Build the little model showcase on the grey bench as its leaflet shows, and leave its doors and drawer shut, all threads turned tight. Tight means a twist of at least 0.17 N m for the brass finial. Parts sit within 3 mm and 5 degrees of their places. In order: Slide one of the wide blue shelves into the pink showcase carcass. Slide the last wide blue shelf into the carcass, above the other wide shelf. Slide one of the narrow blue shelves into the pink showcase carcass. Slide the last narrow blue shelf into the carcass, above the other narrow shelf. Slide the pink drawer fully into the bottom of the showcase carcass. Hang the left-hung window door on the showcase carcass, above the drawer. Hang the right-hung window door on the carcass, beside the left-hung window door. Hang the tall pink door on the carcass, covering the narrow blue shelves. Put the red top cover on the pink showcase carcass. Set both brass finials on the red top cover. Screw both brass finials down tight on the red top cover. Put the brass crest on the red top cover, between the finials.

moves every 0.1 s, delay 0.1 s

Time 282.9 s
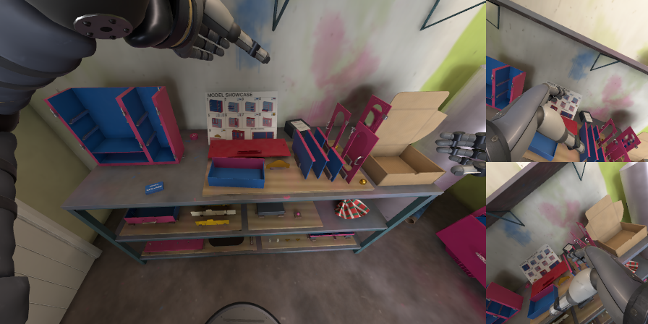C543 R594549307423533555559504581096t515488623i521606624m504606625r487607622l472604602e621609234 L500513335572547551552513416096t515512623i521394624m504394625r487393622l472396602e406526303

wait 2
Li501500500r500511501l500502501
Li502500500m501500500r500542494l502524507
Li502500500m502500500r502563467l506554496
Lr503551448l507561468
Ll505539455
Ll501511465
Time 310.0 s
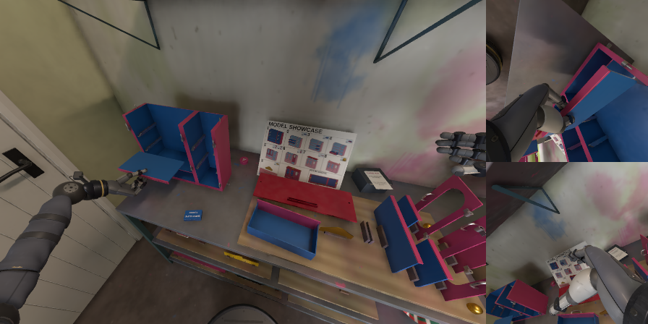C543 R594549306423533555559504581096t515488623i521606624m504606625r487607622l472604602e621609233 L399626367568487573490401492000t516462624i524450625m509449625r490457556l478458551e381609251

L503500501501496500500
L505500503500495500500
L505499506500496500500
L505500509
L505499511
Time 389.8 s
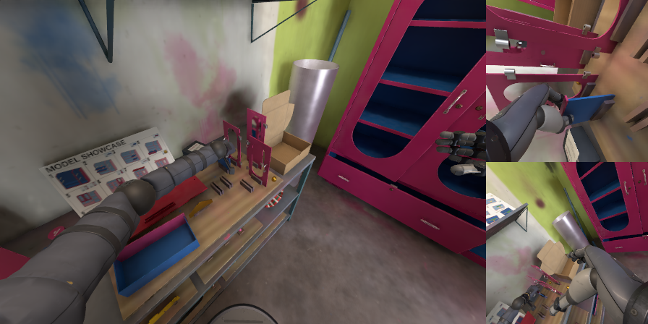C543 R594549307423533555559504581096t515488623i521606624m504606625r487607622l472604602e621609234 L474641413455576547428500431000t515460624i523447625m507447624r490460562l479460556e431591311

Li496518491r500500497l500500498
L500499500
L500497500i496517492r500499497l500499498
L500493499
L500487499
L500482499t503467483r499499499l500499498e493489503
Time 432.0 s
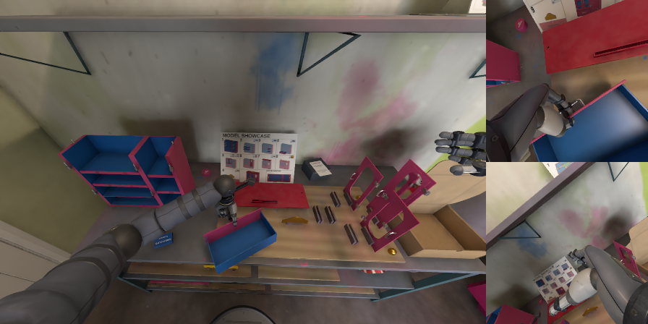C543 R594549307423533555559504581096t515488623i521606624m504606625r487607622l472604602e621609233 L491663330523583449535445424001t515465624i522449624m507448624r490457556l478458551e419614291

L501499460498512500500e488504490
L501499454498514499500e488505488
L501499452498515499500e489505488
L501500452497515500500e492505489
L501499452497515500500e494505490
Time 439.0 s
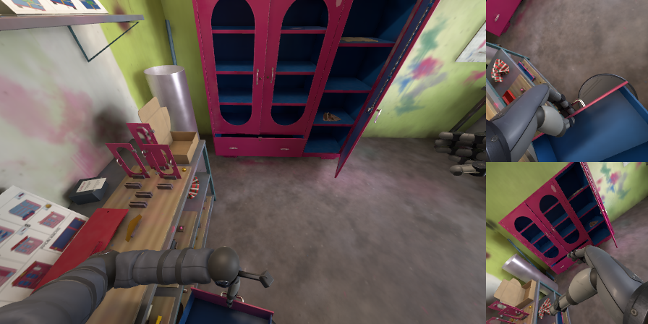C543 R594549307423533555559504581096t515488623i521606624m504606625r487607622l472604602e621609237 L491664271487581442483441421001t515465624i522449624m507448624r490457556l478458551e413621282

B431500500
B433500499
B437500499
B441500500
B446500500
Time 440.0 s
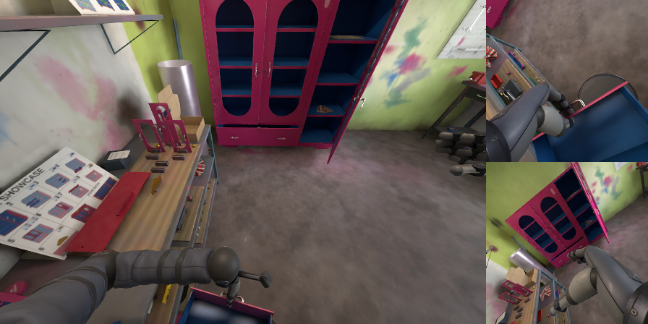C543 R594549307423533555559504581096t515488623i521606624m504606625r487607622l472604602e621609234 L491664271487581443483441421001t515465624i522449624m507448624r490457556l478458551e412621279

B491500500
B498500502
B501500508
B501500516
B500500525
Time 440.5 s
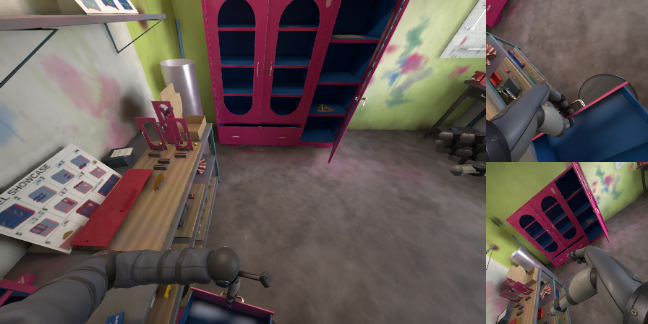C543 R594549307423533555559504581096t515488623i521606624m504606625r487607622l472604602e621609233 L491664271487581442483441421001t515465624i522449624m507448624r490457556l478458551e412621278

R498499498 L499498498499499501500 B500500532
B500500539
L499499500499500500500 B500500546
B500500553
R499500501 B500500558
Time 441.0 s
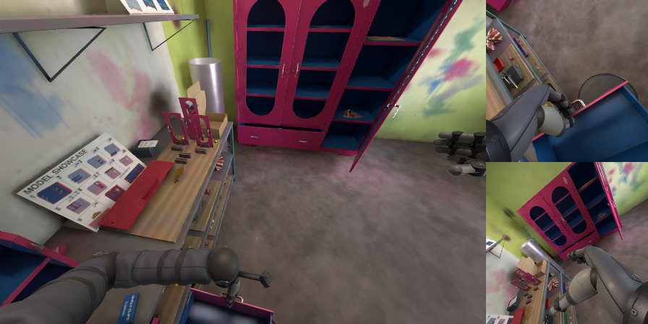C543 R594549307423533555559504581096t515488623i521606624m504606625r487607622l472604602e621609233 L490664271487581442484441421001t515465624i522449624m507448624r490457556l478458551e412621278

B500500563
B500500569
Lt503480493i499507497m499512494 B500500573
B500500576
B500500579
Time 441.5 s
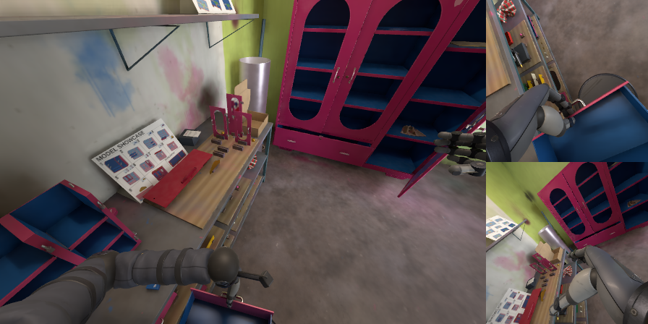C543 R593549307423533555559504581096t515488623i521606624m504606625r487607622l472604602e621609233 L490664271487581442484441421001t516465624i523450624m509448625r490457556l478458551e412621278

Li499506497m496514492 B500500582
R499499500 B500500583
B500500583
Lt502480492m499511494 B500500583
Lm500509495 B500500582
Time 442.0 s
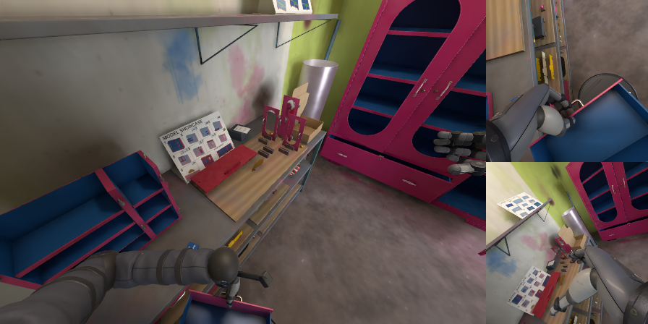C543 R593549307423533555559504581096t515488623i521606624m504606625r487607622l472604602e621609233 L490664271487581442484441421001t516465624i524449624m505449624r490457556l478458551e412621278

B500500580
B500500577
R500500499 B500500574
B500500570
B500500565
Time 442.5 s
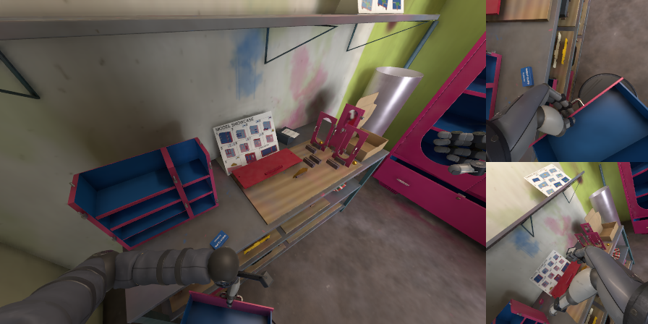C543 R593549307423533555559504581096t515488623i521606624m504606625r487607622l472604602e621609233 L491664271487581442484441421001t516465624i524449624m505448624r490457556l478458551e412621278

B500500560
B500500554
B500500547
R501500499 Lt500481492m500510495 B500500540
B500500534
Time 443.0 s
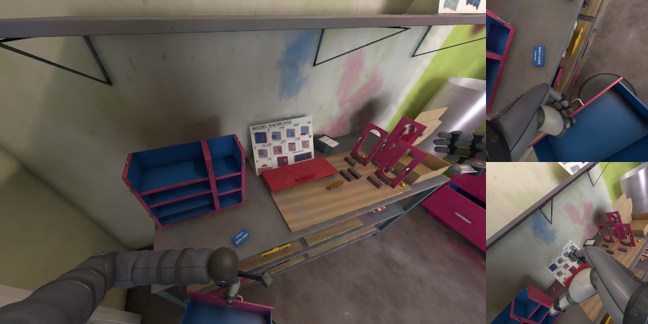C543 R594549307423533555559504581096t515488623i521606624m504606625r487607622l472604602e621609233 L491664271487581442484441421001t516465624i524449624m506448624r490457556l478458551e412621278

B500500527
Lm499511494 B500500518
B500500510
R501500498 L501498500
Lm496513493
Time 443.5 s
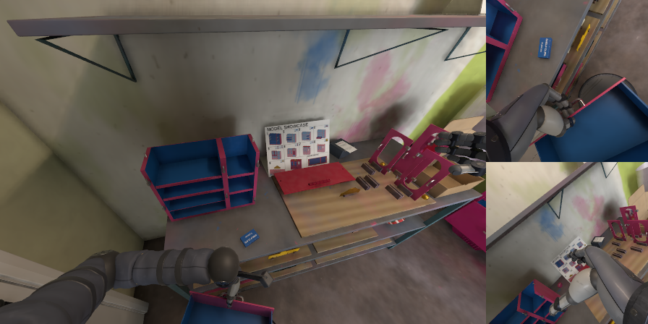C543 R594549307423533555559504581096t515488623i521606624m504606625r487607622l472604602e621609233 L491664271487581442484441421001t516465624i524449624m509448624r490457556l478458551e413621278

hold
hold
hold
L499498501499502500500
L498498502499504500500
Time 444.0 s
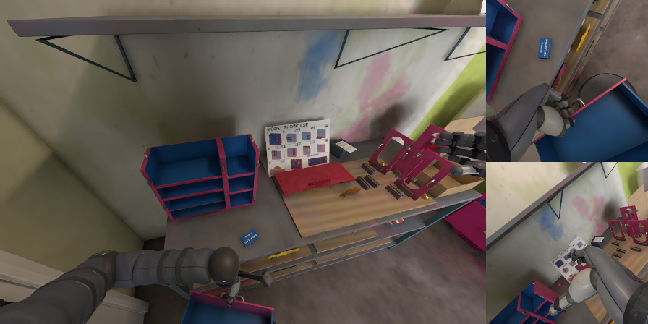C543 R594549307423533555559504581096t515488623i521606624m504606625r487607622l472604602e621609233 L491663271486581443483441421001t516466624i524450624m509448624r490457556l478458551e413621279

L497498504499507499500
L495498506499510499500
L493498508499514498500
L492498509499517498500t501480492i498505498
L491497510499518498500
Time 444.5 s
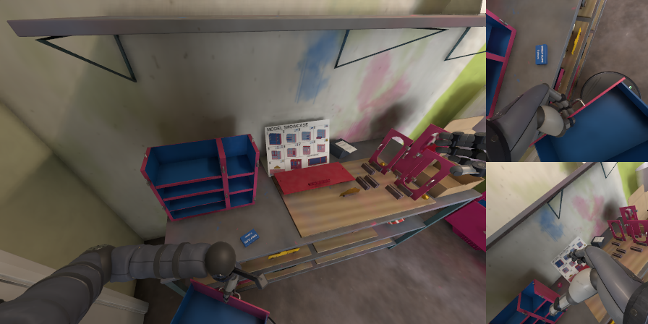C543 R594549307423533555559504581096t515488623i521606624m504606625r487607622l472604602e621609233 L488663274478581446467442425001t516466624i524450624m509448624r490457556l478458551e410618281

L491497510499519498500
L491497510499519498500
L491497510499519498500
L491497509500518498500
L491497509500518498500
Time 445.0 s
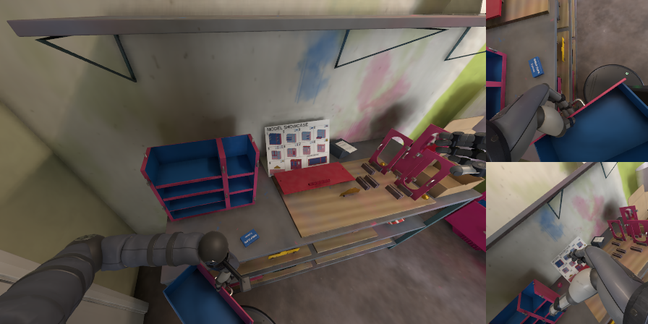C543 R594549307423533555559504581096t515488623i521606624m504606625r487607622l472604602e621609233 L482662280463583458439445444001t516466624i523449624m509448624r490457556l478458551e404611285

L491497509500519498500e491486507
L491497509499519499500e491486508
L490497509499519499500e492487506
L491498508500519499500e492489505
L491498508500519499500m496514492e492489505
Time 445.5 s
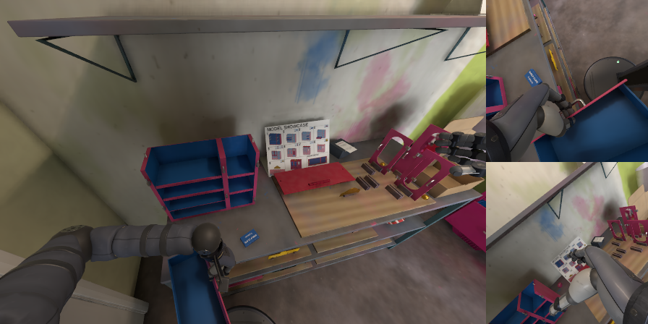C543 R594549307423533555559504581096t515488623i521606624m504606625r487607622l472604602e621609233 L477662285455585472422447466001t516466624i523450624m509448624r490457556l478458551e400605287

L491497508500519499500e493489505
L491497508500519499500e493489504
L491498507500518499500e493491502
L491499507500518499500e494491502
L491499507501519500500e494491503
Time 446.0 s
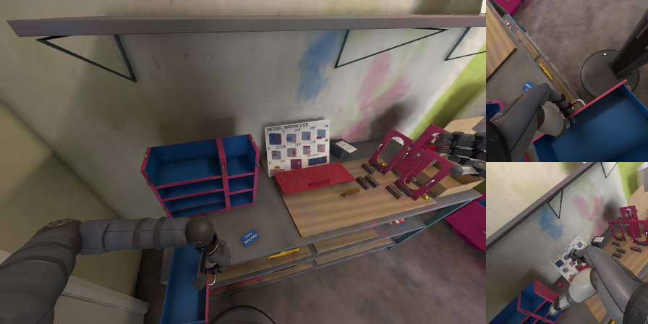C543 R594549307423533555559504581096t515488623i521606624m504606625r487607622l472604602e621609233 L471661291452587492413451499001t516466624i523450624m508448624r490457556l478458551e395599289

L491498508501519500500e495490504
L492498507500519500500
L492499507500519499500
L492500508500519499500
L492500508501519500500
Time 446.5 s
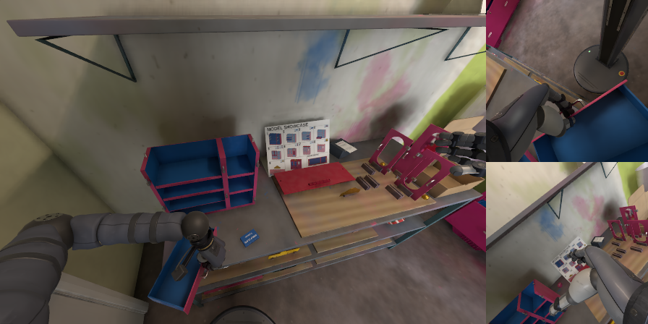C543 R594549307423533555559504581096t515488623i521606624m504606625r487607622l472604602e621609233 L466662296455589510416454530001t516465624i523450624m508449624r490457556l478458551e392594289

L492501507501519500500
L492501507501519500500
L493501508501519500500
L494501508501519500500
L494502509501519500500
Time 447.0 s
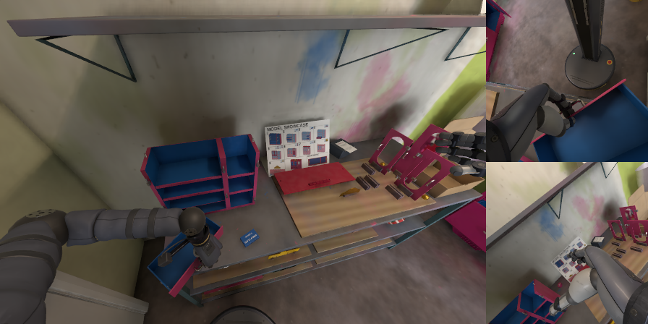C543 R594549307423533555559504581096t515488623i521606624m504606625r487607622l472604602e621609233 L463663301463589526431455557001t516466624i523450624m508449624r490457556l478458551e391591290

L494502509501519500500
L494502509500519499500
L494503509500519499500
L494503509501519500500
L495503509501519500500
